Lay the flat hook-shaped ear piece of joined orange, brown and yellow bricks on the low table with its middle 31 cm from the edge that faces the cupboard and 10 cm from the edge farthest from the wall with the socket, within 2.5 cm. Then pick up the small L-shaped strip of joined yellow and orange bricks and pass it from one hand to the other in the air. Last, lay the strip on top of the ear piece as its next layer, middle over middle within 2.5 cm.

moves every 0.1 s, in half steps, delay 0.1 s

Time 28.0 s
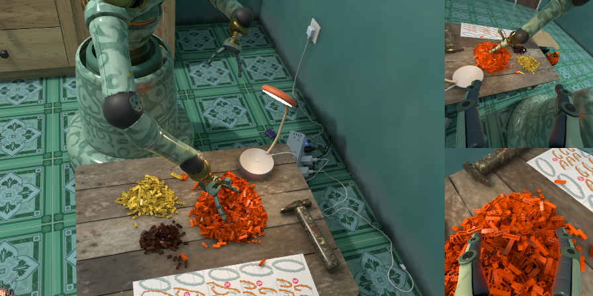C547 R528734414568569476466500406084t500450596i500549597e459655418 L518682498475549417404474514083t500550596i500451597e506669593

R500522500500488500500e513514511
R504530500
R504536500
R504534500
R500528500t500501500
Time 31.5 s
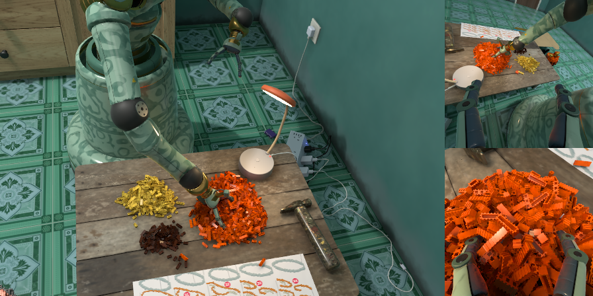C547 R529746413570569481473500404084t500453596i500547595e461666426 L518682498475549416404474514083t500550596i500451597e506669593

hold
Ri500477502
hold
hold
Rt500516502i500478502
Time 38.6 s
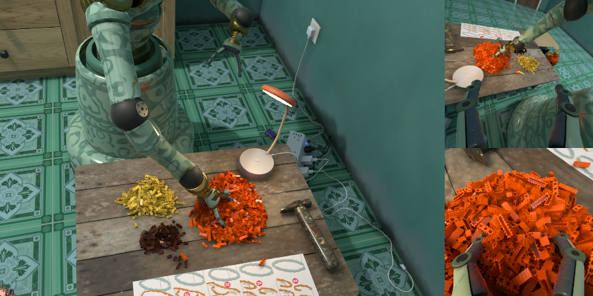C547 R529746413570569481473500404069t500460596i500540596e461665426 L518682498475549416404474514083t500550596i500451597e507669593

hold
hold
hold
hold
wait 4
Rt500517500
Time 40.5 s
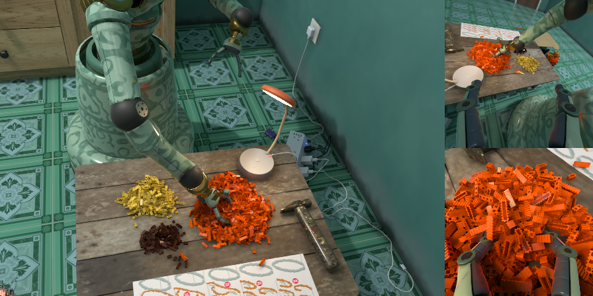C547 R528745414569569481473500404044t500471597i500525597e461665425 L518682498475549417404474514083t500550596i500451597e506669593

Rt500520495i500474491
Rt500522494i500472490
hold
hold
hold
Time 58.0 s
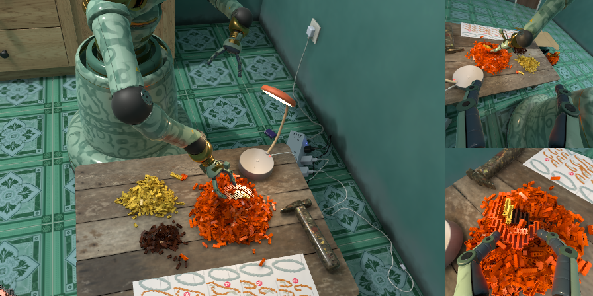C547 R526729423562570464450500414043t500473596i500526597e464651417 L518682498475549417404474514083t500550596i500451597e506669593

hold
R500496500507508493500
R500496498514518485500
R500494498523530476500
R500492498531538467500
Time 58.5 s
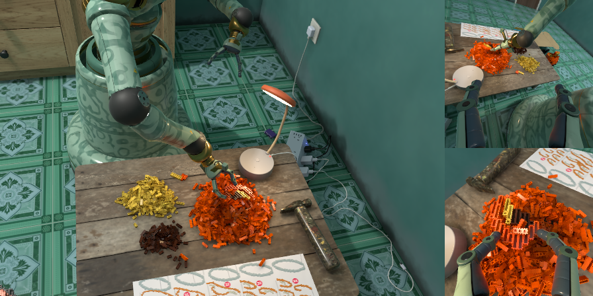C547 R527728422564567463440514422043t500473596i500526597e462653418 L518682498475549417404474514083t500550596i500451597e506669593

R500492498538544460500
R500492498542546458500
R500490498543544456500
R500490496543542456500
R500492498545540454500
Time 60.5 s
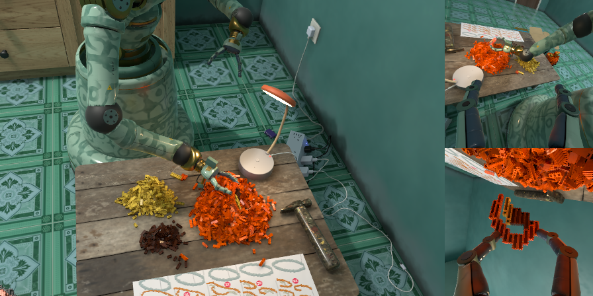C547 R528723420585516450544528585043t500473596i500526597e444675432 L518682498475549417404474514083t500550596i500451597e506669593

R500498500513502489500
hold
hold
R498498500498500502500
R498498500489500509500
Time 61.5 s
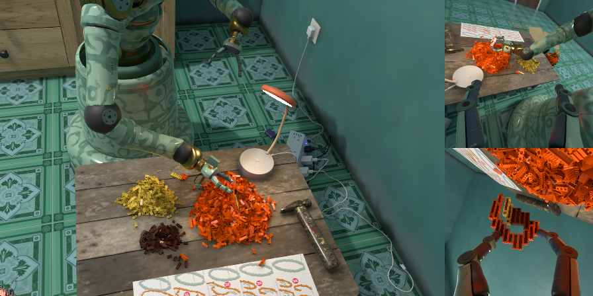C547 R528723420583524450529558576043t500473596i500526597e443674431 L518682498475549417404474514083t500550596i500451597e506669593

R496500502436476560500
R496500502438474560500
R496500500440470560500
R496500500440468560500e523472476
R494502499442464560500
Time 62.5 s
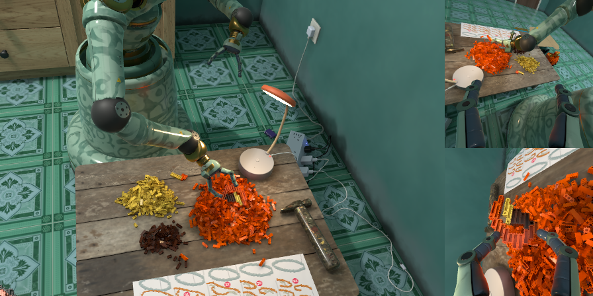C547 R525726420567557453427559466043t500473596i500526597e452661420 L518682498475549417404474514083t500550596i500451597e507669593

R492504501454448556500
R494504501459450552500
R494502499468462541500
R496500500479474526500
R498500502491486513500
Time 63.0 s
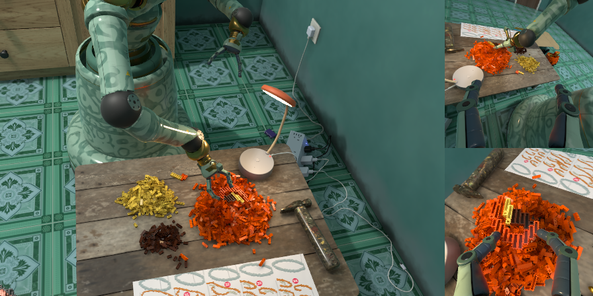C547 R523727420557569455435504424043t500473596i500526597e458654417 L518682498475549417404474514083t500550596i500451597e507669593

hold
R498498500
hold
hold
hold
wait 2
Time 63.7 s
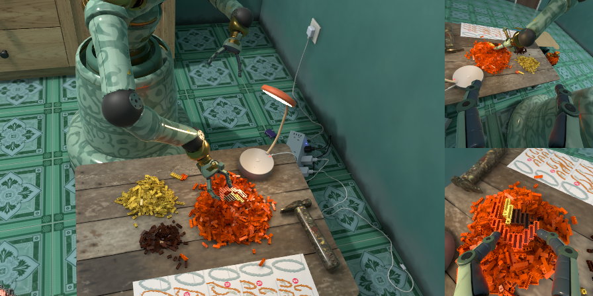C547 R523727420557570456438500421043t500473596i500526597e459653417 L518682498475549417404474514083t500550596i500451597e506669593

hold
hold
hold
hold
hold
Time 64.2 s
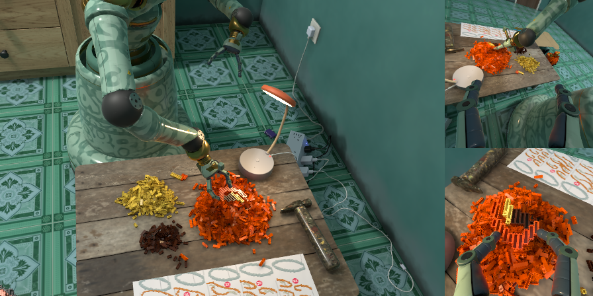C547 R523727420557570456438500421043t500473596i500526597e459653417 L518682498475549417404474514083t500550596i500451597e506669593

hold
hold
hold
hold
hold
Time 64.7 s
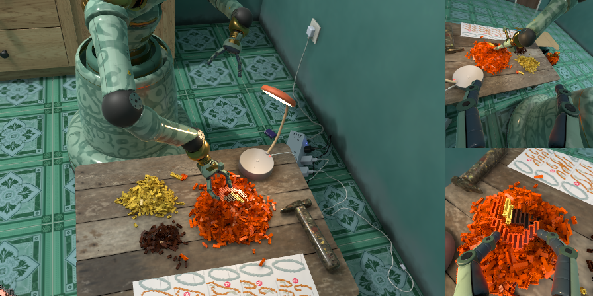C547 R523727420557570456438500421043t500473596i500526597e459653417 L518682498475549417404474514083t500550596i500451597e506669593

hold
hold
hold
hold
hold
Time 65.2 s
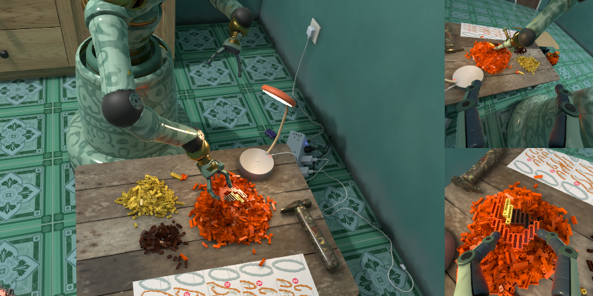C547 R523727420557570456438500421043t500473596i500526597e459653417 L518682498475549417404474514083t500550596i500451597e506669593

hold
R498498500
R485498492500506500500
R465500484500512500500
R439502472500520500500e469494491
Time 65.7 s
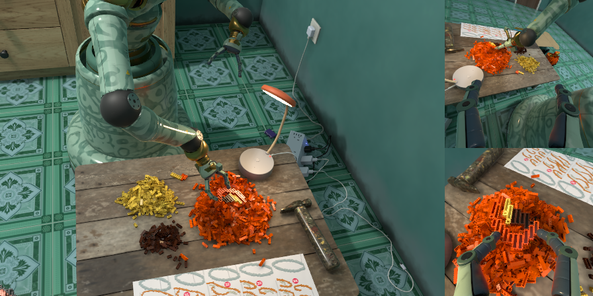C547 R520727418555570454436500423043t500473596i500526597e458653416 L518682498475549417404474514083t500550596i500451597e507669593

R416502457500528500500e455490487
R405502450500534500500
R399504450500536500500
R399504450498534500500
R399504448498534500500
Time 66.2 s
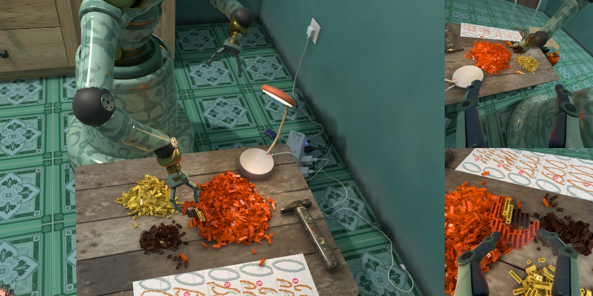C547 R493729404538570439415500447043t500473596i500526597e442649413 L518682498475549417404474514083t500550596i500451597e506669593

R399504448500536500500
R399504450500536500500
R399504450500534500500
R403508450500534500500
R416520457500528500500
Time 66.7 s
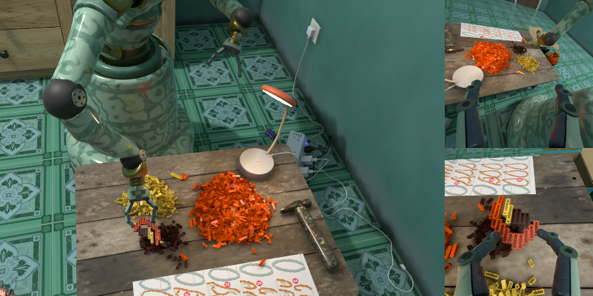C547 R468731391518570431403500475043t500473596i500526597e431646412 L518682498475549417404474514083t500550596i500451597e506669593

R435532467500518500500
R454542477500508500500
R471548485
R485542492
R492530497
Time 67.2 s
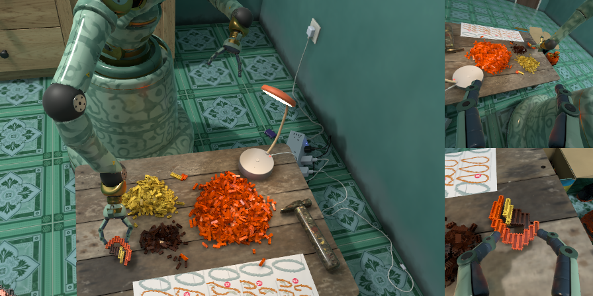C547 R454742384510570429401501486043t500473596i500526597e430652415 L518682498475549417404474514083t500550596i500451597e506669593

R496518500
R498510500
hold
Rt500518496i500474492
R500498502t500506499i500491499
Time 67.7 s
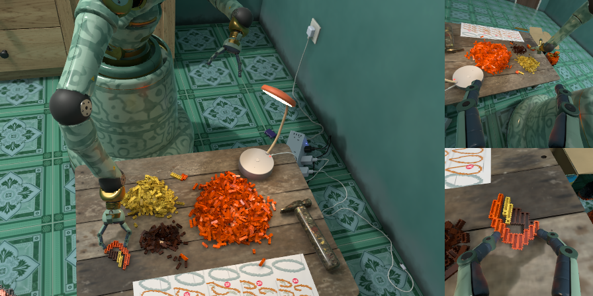C547 R453745384510570429401501486043t500473596i500526597e432654416 L518682498475549417404474514083t500550596i500451597e506669593

Rt500499500i500501500e510500497
Rt500497500i500503500
Rt500495500i500504500
Rt500488500i500512500
Rt500490500i500510500
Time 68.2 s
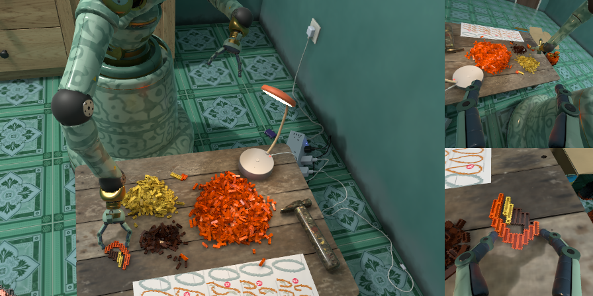C547 R453745384510570429401501486051t500468596i500530597e433654416 L518682498475549417404474514083t500550596i500451597e507669593

Rt500494500
Rt500499500i500502500
hold
hold
hold
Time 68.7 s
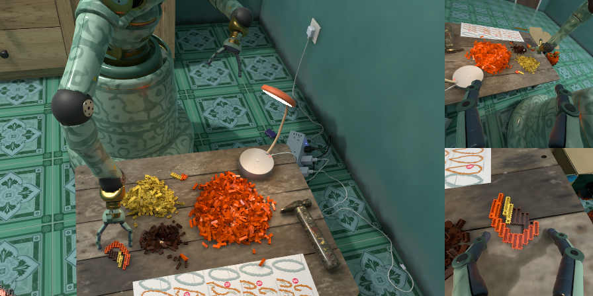C547 R453745384510570429401501486068t500460596i500539597e433654416 L518682498475549417404474514083t500550596i500451597e507669593

hold
hold
hold
R500498500
L498498502
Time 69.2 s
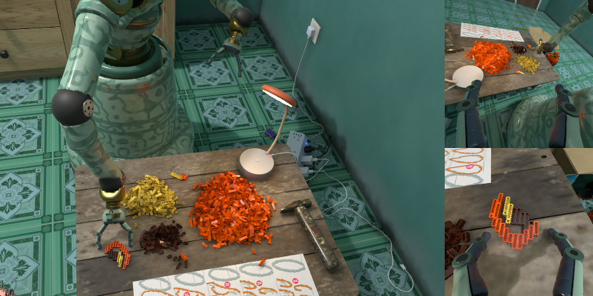C547 R453745384510570429401501486068t500460596i500539597e433654416 L518682498475549417404474514083t500550596i500451597e507669593

hold
hold
hold
R500488502 L493512487500504496500t500491500i500512500
R500472502 L485528468503510492500t500488500
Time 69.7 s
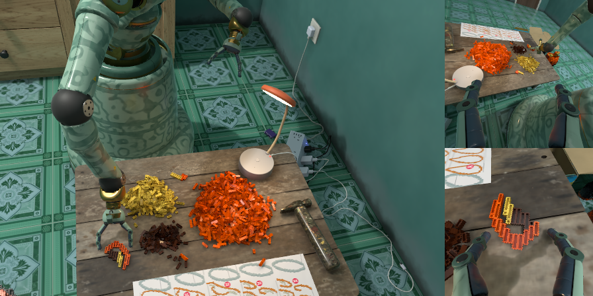C547 R453745384510570429401501486068t500460596i500539597e433654416 L518682498474549417404475514083t500549596i500451597e506669593

R499448506 L475548445505518488500t500489500i500511500
R503430514500496500500t500507500i500495500 L465566428506526484500t500491499i500510499
R511434531504482502500t500513500i500489500 L460574418506530482500t500493500i500511500
R519448546508466503500i500489500 L458578413504530482500t500494500i500511500
R528464557510452503500i500489500 L459578411504532482500t500495500i500505500
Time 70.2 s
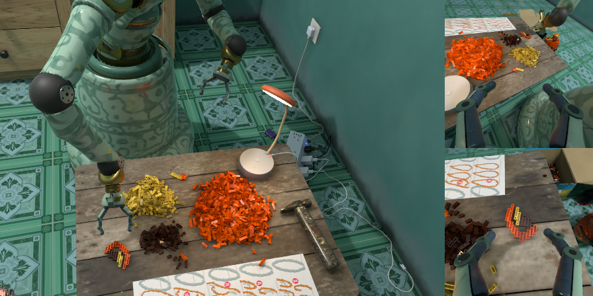C547 R456730390519572433404500473049t500471597i500531597e423641413 L508701477463557427408487536051t500533597i500471597e508682570

R536478564510444503500t500503500i500489500 L461578412504532484500t500494500i500504500
R538486566508440501500t500503500i500495500 L460580414504532484500t500498500e495518391
R538486566506438499500t500504500i500495500 L460578414501532486500t500495500i500516497e489508388
R540484566502438496500t500504500 L462578422501528488500t500499500i500501500
R540484564501438494500i500499500 L467578432501524490500t500496499i500505499
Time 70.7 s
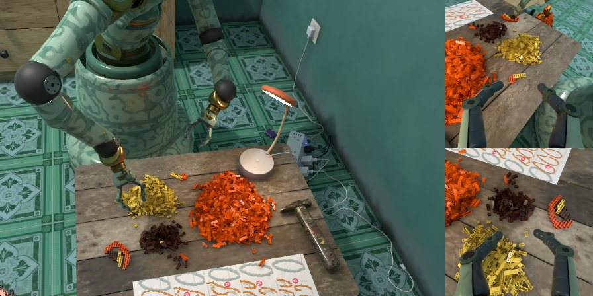C547 R466726406547576455429502430036t500476596i500522597e419637413 L498721456452564440420497560036t500527597i500480596e507686546

R538486566497438492500t500506499i500490498 L475574453501516492500t500499500i500494501
R538488566495440489500t500501500i500498500 L484568474500508496500
R538488564493442487500t500509498i500487496 L491552489
R536486560493446485500t500500501i500503500 L494532495
R529488547495458487500t500499500 L498516500
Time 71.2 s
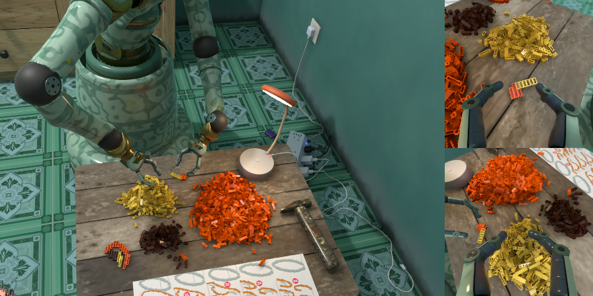C547 R477722426573568489483502401019t500484596i500513595e420638413 L493739446449567446427500569038t500525597i500476597e503683525

R519494532495472489500i500507502 Li500499500
R508496517497486494500t500498500i500504501 L500498502
hold
hold
hold
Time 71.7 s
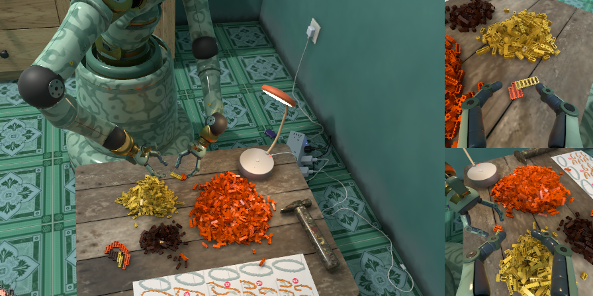C547 R480721431577564497496500400029t500480596i500519597e421639413 L493740446449567446427500568039t500525597i500475597e502683525

hold
hold
hold
hold
hold
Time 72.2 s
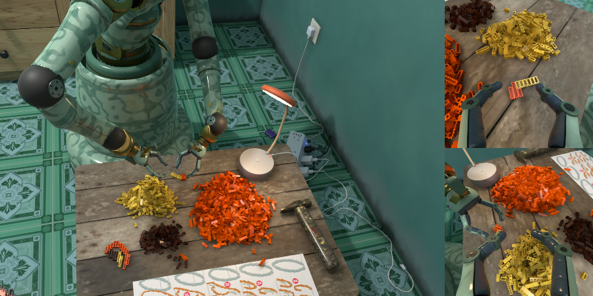C547 R480721430577564497496500400029t500480596i500519597e421639413 L493740446449567446427500568039t500525597i500475597e502683525

hold
hold
hold
hold
hold
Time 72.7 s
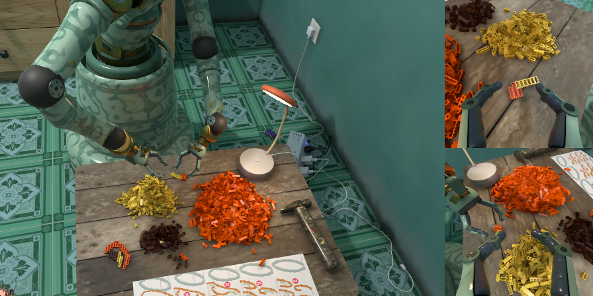C547 R480721430577564497496500400029t500480596i500519597e421639413 L493740446449567446427500568039t500525597i500475597e502683525

hold
hold
hold
hold
hold
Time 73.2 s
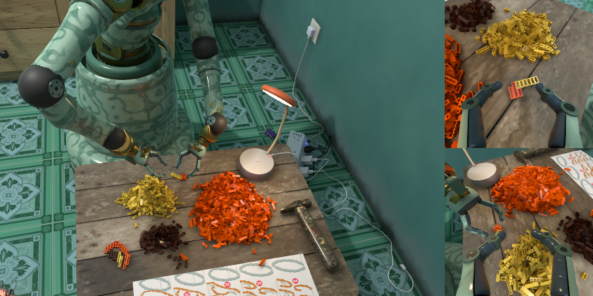C547 R480721430577564497496500400029t500480596i500519597e421639413 L493740446449567446427500568039t500525597i500475597e502683525

hold
hold
hold
hold
hold
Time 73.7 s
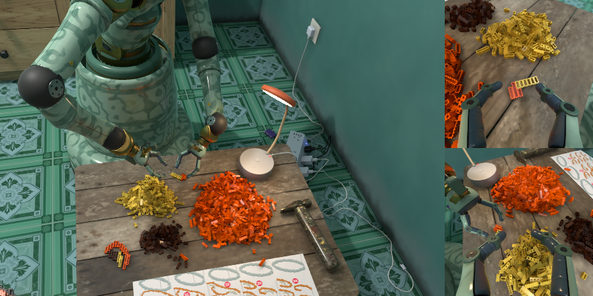C547 R480721430577564497496500400029t500480596i500519597e421639413 L493740446449567446427500568039t500525597i500475597e502683525

hold
hold
hold
hold
hold
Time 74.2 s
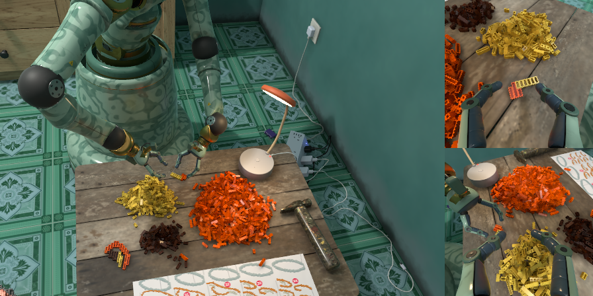C547 R480721430577564497496500400029t500480596i500519597e421639413 L493740446449567446427500568039t500525597i500475597e502683525

hold
hold
hold
hold
hold
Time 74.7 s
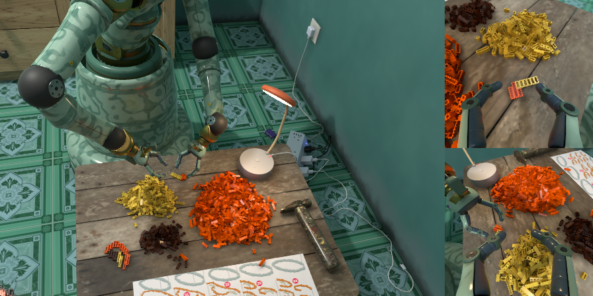C547 R480721430577564497496500400029t500480596i500519597e421639413 L493740446449567446427500568039t500525597i500475597e502683525

hold
hold
hold
hold
hold
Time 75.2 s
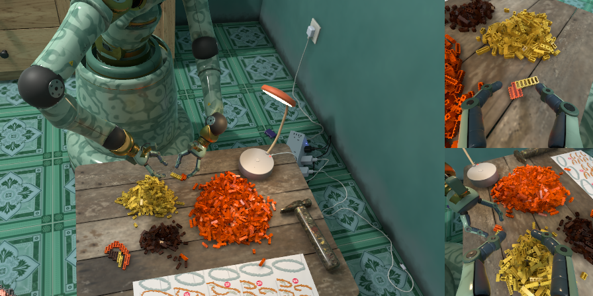C547 R480721430577564497496500400029t500480596i500519597e421639413 L493740446449567446427500568039t500525597i500475597e502683525

hold
hold
hold
hold
hold
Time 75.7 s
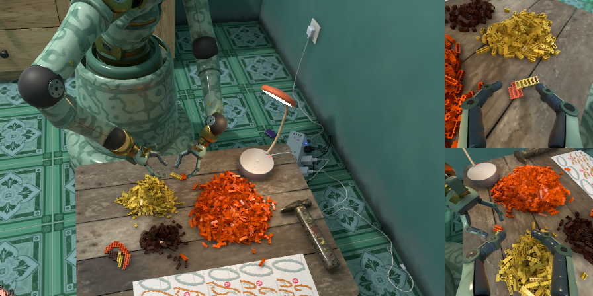C547 R480721430577564497496500400029t500480596i500519597e421639413 L493740446449567446427500568039t500525597i500475597e502683525

hold
hold
hold
hold
hold
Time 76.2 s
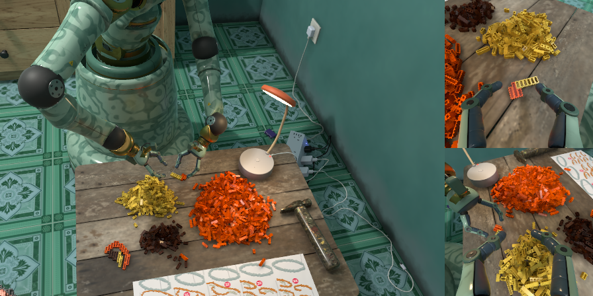C547 R480721430577564497496500400029t500480596i500519597e421639413 L493740446449567446427500568039t500525597i500475597e502683525

hold
hold
hold
hold
hold
